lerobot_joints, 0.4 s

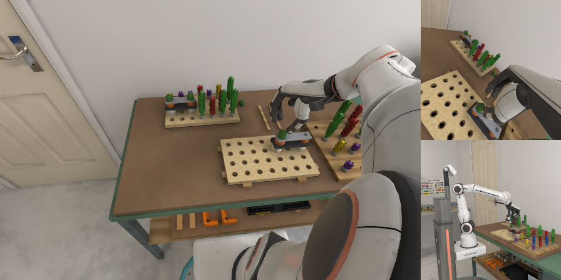R joints 38 -16 123 22 66 -94, 460 -142 171, 4 1 -100, 94 34 5, 39, tips 21 36 177, 34 96 179, 9 96 178, -14 57 89, -30 55 80. Torso joints 326. Base. Camera 17 148 629, 65 -7 -76, -10 -100 0
{"j1.pos": 38.0, "j2.pos": -16.2, "j3.pos": 123.0, "j4.pos": 22.1, "j5.pos": 66.5, "j6.pos": -93.7, "grip.pos": 29, "thumb_x.pos": 20.8, "thumb_y.pos": 36.0, "thumb_z.pos": 176.8, "index_x.pos": 34.3, "index_y.pos": 96.4, "index_z.pos": 178.7, "middle_x.pos": 9.2, "middle_y.pos": 96.4, "middle_z.pos": 178.1, "ring_x.pos": -13.9, "ring_y.pos": 56.9, "ring_z.pos": 88.7, "little_x.pos": -30.3, "little_y.pos": 55.0, "little_z.pos": 80.2, "t1.pos": 326.0, "forward.pos": 0.0, "left.pos": 0.0, "turn_left.pos": 0.0}

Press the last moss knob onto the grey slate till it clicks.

{"j1.pos": 27.0, "j2.pos": -6.9, "j3.pos": 112.2, "j4.pos": 19.7, "j5.pos": 58.0, "j6.pos": -76.6, "grip.pos": 29, "thumb_x.pos": 20.9, "thumb_y.pos": 35.6, "thumb_z.pos": 176.8, "index_x.pos": 34.3, "index_y.pos": 95.8, "index_z.pos": 178.7, "middle_x.pos": 9.2, "middle_y.pos": 96.6, "middle_z.pos": 178.1, "ring_x.pos": -13.9, "ring_y.pos": 57.3, "ring_z.pos": 93.6, "little_x.pos": -30.0, "little_y.pos": 55.5, "little_z.pos": 84.5, "t1.pos": 325.9, "forward.pos": 0.0, "left.pos": -0.2, "turn_left.pos": 0.0}
